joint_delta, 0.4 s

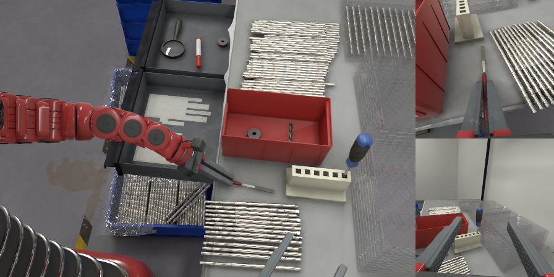R joints -30 3 28 18 -40 16 -90, 631 49 1007, 46 88 -7, 89 -46 3, 80. L joints 17 -5 16 21 -98 10 -62, 483 310 715, 79 -10 -60, -13 -99 -1, 7. Torso joints 752. Camera 492 -147 1642, -7 52 -85, 99 12 0

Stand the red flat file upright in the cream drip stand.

L508495540522451510592493
